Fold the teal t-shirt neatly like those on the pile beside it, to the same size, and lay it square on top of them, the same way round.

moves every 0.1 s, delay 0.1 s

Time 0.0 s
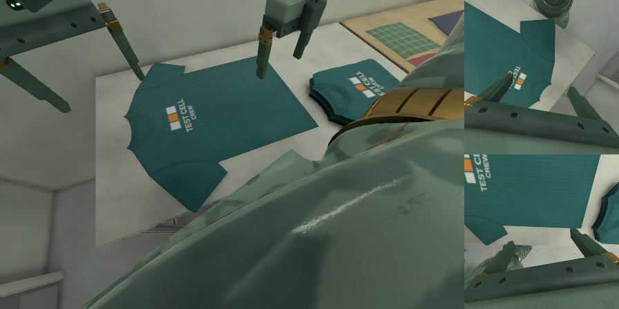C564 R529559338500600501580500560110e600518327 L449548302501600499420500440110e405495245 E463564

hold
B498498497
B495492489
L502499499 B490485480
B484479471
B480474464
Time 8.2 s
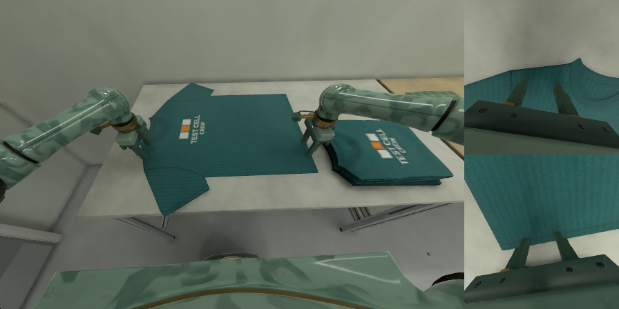C555 R573622345500600500496500600052e616546289 L420622339500600500496500600052e384564275 E497554

R500509501 L500509500
R500508501 L500509500
R500507501 L499507501
R501505500 L500505500
R501503500
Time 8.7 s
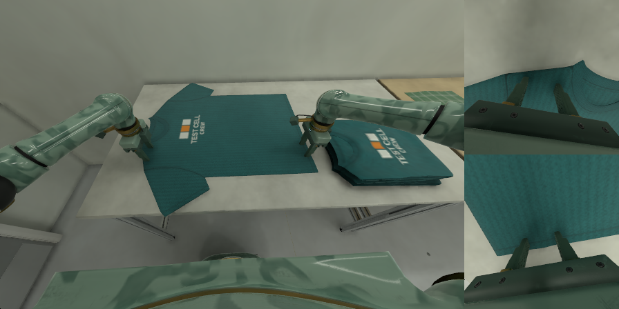C555 R573626346500600500496500600052e615548290 L420627339500600500495500600052e385568275 E497554

hold
L500500501
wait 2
R501502500 L500500500
L500501500
hold
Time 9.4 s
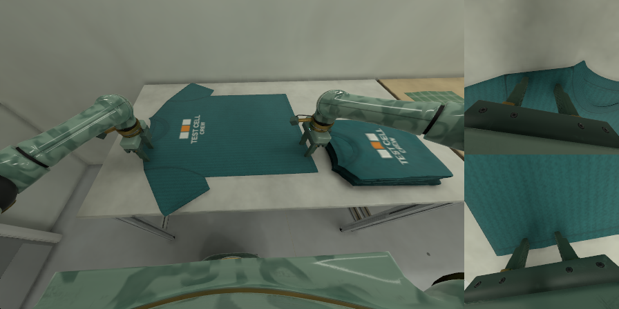C555 R573626346500600500496500600052e615548290 L420627339500600500496500600052e386568275 E497554

hold
hold
L501501500
L501502500
L500502500
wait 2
R501501500500500500490 L500501500500500500490
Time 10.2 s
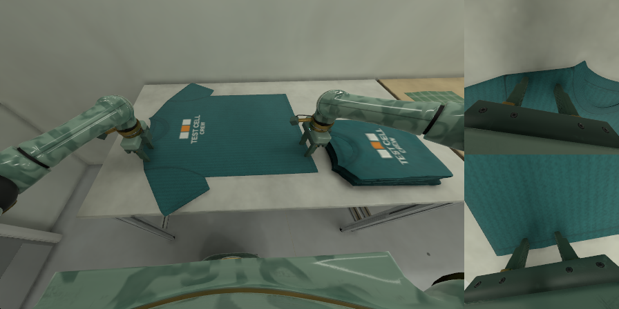C555 R573626346500600500496500600052e615549290 L420628339500600500496500600052e386569275 E497554

R501501500500500500490 L500501500500500500490
hold
R500502499500500500503 L500501500500500500503
R501502499500500500495 L500501500500500500495
L500501500500500500490
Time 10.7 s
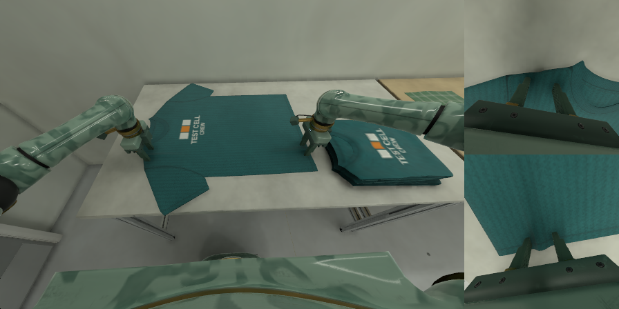C555 R573626346500600500495500600044e615549290 L420628339500600500496500600045e386568275 E497554

hold
L500501499500500500504
R500502500500500500492 L500501499500500500496
hold
hold
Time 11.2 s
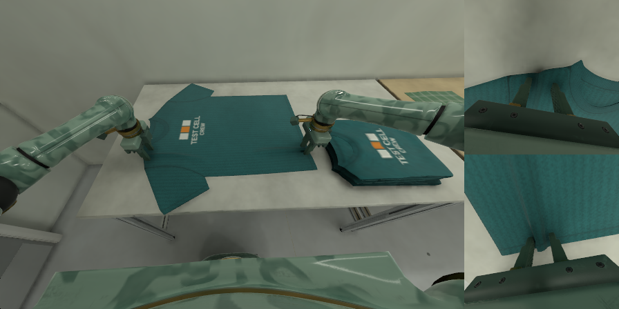C555 R573626346499600500495500600030e615549290 L420628339500600500496500600033e386568275 E497554

hold
R501501499499500500494 L500501500500500500490
L500501500500500500490
L500501500500500500504
hold
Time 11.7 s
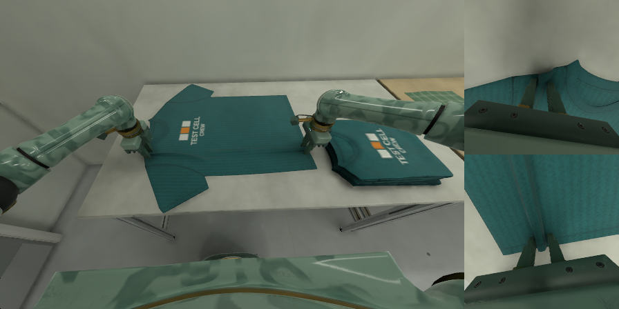C555 R573626346499600500495500600024e615549290 L420628339501600500496500600022e386569275 E497554

R501502500500500499493 L500501500500500500490
L500501499500500501490
hold
L500501500500500500503
R500501499500500500492 L500501500500500500495
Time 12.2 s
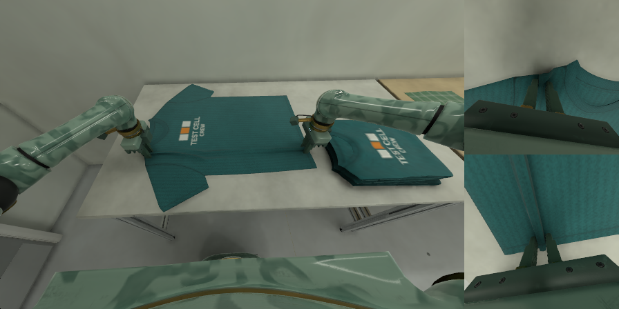C555 R573626346500600500495500600018e615549290 L420628339500600501496499600016e386569275 E497554

L500501500499500500490
hold
L500501499500500500503
hold
R501502499500500500496 L500501500500500500494
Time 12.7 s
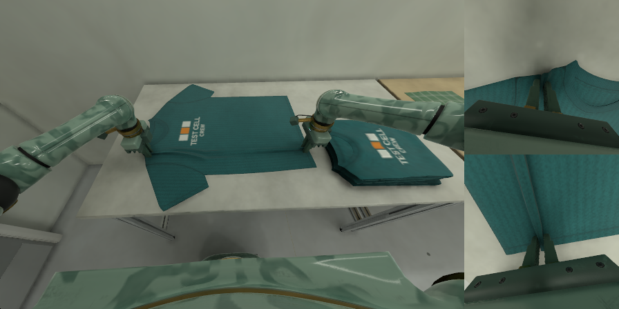C555 R573626346500600500495500600011e615548290 L420628339500600500496500600013e386568275 E497554

R501502499500500500504
hold
hold
R501502499500501500490 L499501499
hold
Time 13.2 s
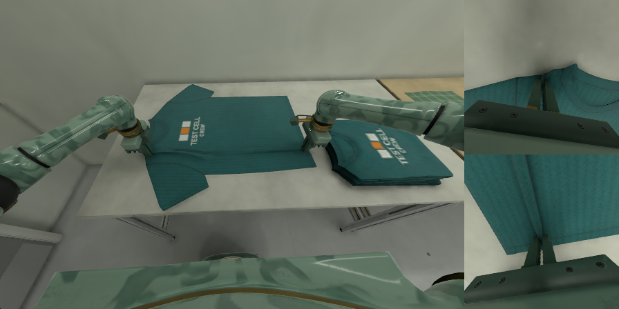C555 R573626346500600501495499600007e615549290 L420628339500600500496500600006e386568276 E497554

R501501499499500500500
hold
hold
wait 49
R501499500 L500498500
R501495500 L499494500
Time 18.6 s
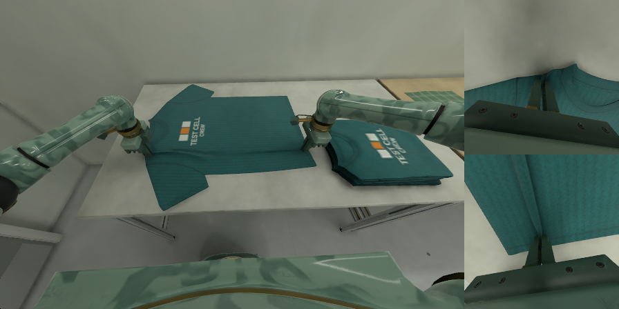C555 R573626346500600500495500600004e615548290 L420628339500600500496500600006e386568275 E497554

R501490501 L499490501
R501485501 L499486501
R500482501 L499482501
R500479503 L499479502
R500477504 L499477503
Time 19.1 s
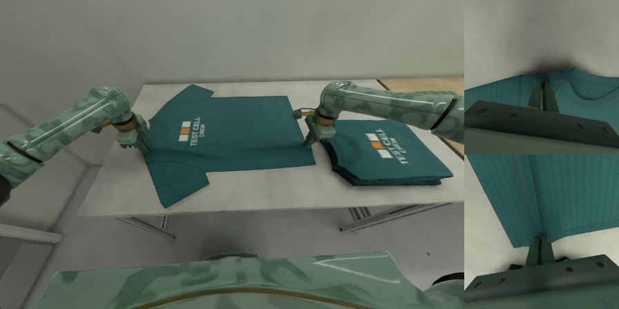C555 R574619346500600500495500600004e616546289 L420620340500600500496500600006e385566276 E497554

R501476504 L499477504
R501476504 L499476504
R500476505 L499476504
R500476506 L499476505
R500476507 L499476506
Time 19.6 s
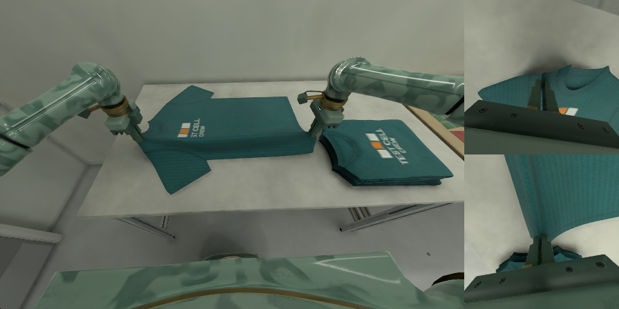C555 R574606349500600500495500600004e616540290 L419607343500600500496500600006e384559279 E497554

R500476507e496486504 L500476507
R500476507 L500475508
R500476508 L499475508
R500476509 L499476508
R500476509 L499476509
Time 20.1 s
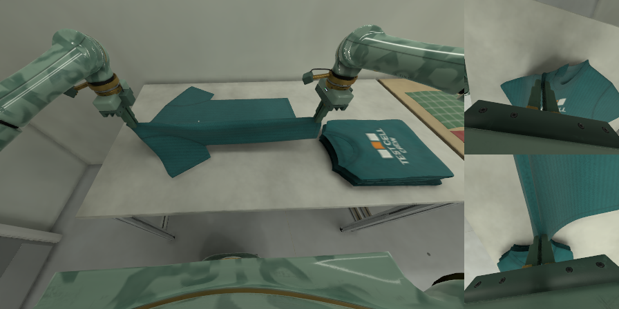C555 R574592353499600500495500600004e614534292 L419594347500600500496500600006e386552283 E497554

R500476510 L499477509
R500476510 L500476510
R500477511 L499476510
R500477512 L499476511
R500477512 L499477511
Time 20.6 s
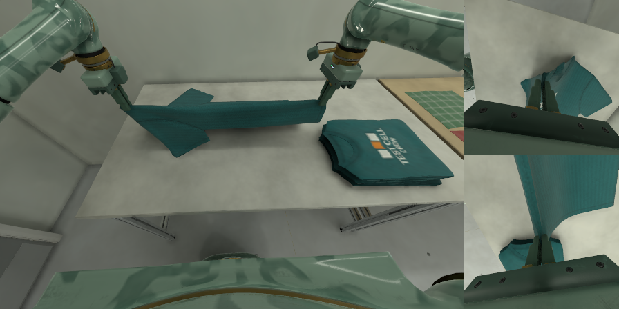C555 R574579359499600500495500600004e609528295 L419581353500600500496500600006e390544288 E497554

R499477512501500499500 L500478511
R500479511 L499480511
R500482509 L499482510
R500486508 L499485508
R500489506 L499489506
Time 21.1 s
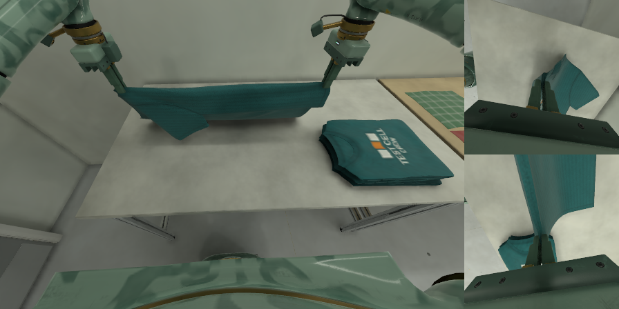C555 R573568366500600500495500600004e602523298 L418570359500600500496500600006e396536293 E497554

R500492504 L500493503
L500495501
R500498500
hold
hold
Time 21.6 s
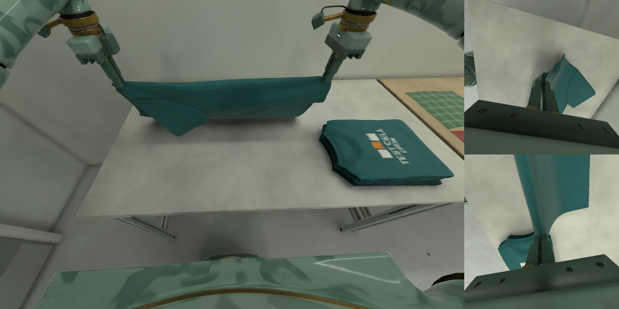C555 R573566367500600500495500600004e599521300 L418567361500600500496500600006e399534294 E497554

hold
hold
hold
hold
hold
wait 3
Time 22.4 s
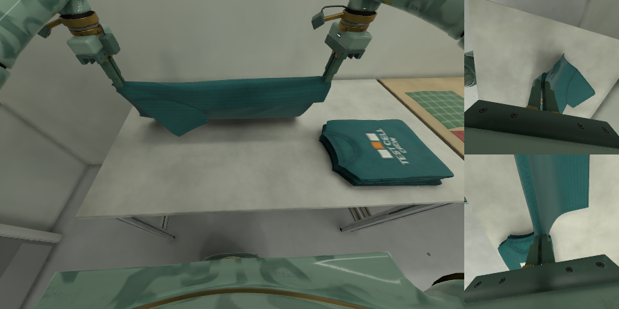C555 R573566367500600500495500600004e599521300 L418567361500600500496500600006e399534294 E497554

hold
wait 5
R500502499 L500502499
R500505499 L500505499
R501507498 L499507498
R501509497 L499509497
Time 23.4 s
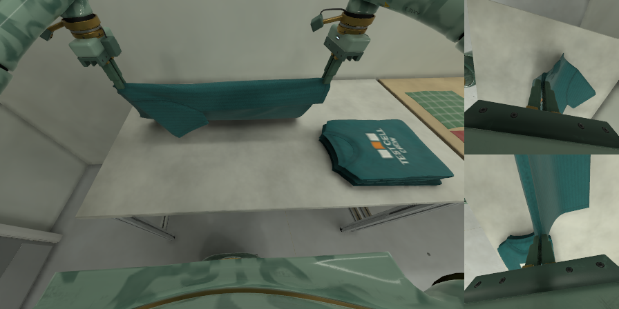C555 R573567367500600500495500600004e600522300 L418569361500600500496500600006e398534294 E497554

R500510496 L500510495501500500500
R500510494501500500500 L500510493
R501510489 L500510489501500500500
R501510485502500500500 L501510485502499500500
R501510481 L501510482502500501500
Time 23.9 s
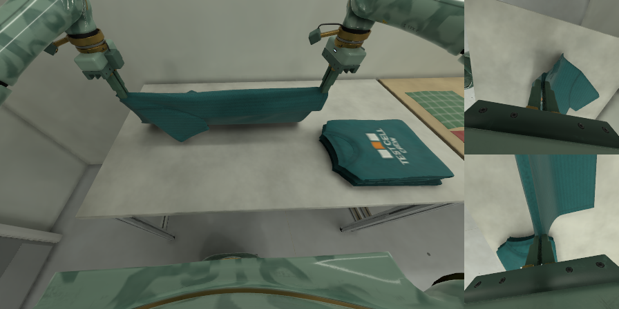C555 R573573363500600502495498600004e604525298 L418575357500600502496498600006e394539291 E497554

R501510479502500501500 L501510480502500500500
R501510480502500501500e518503486 L501510480502500500500
R501511481502500500500e516502486 L501511481502500500500
R501511482503500500500 L501512483502500500500
R500512483503500501500 L500512484503500500500
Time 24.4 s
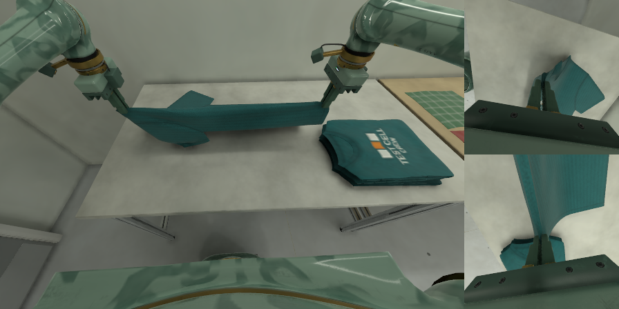C555 R574580353500600507495493600004e614527290 L419581347499600507495493600006e385544283 E497554

R501512484503500501500 L501512484503500500500e489513485
R501511484503500500500 L501512484503500500500
R501512484503500500500 L500512484503500500500
R501512484503500500500 L500512484503500500500
R500513484503500500500 L501513484503500500500
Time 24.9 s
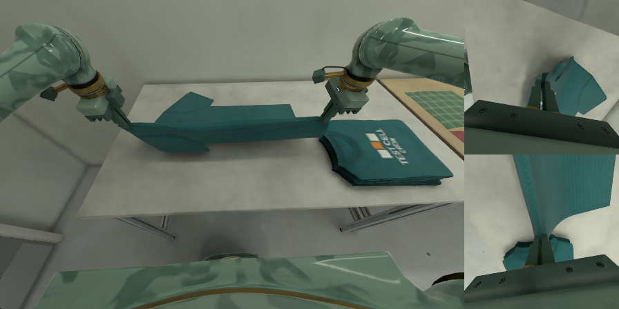C555 R574587345499599513495487599004e622531283 L419588338499599513495487599006e378550275 E497554

R501513484503500500500 L501513484503500500500
R501512484503500500500 L500513485503500500500
R501513484503500501500 L500513485503500500500
R501513484503500501500 L501513484503500501500
R501513484503500500500 L501513484503500501500
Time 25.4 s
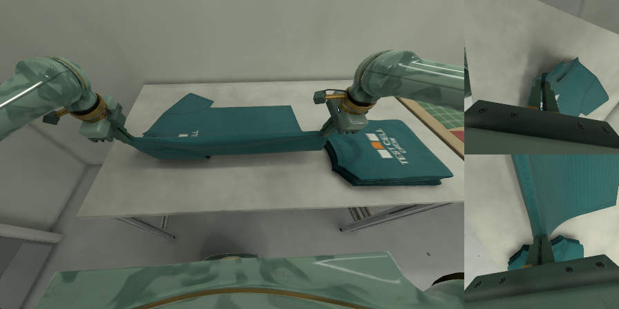C555 R575594336499598519495481598004e627535276 L420596330499598519495481598006e373553266 E497554

R500513485504500500500 L501513485503500500500
R500513485504500500500 L501513485503500500500
R501513484503500500500 L500513485503500500500
R501513484503500500500 L501514484504500500500
R501512485503500500500 L501513485504500500500
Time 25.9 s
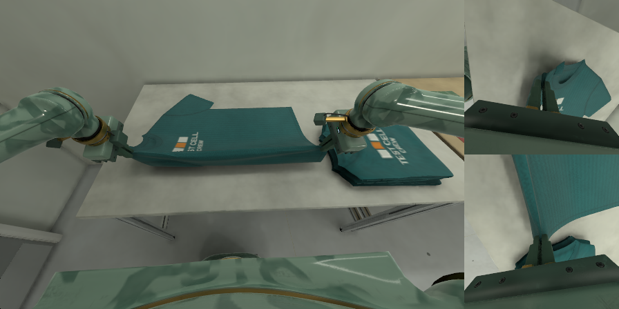C555 R575602328499597526495474597004e631539269 L420604321499597526495474597006e370555257 E497554

R501513485503500500500 L500513485503500500500
R501513485504500501500 L500513485503501500500
R501514485504500501500 L501514485503501500500
R501513485503500500500 L501514485503500501500
R501513485503500500500 L501514486503500501500
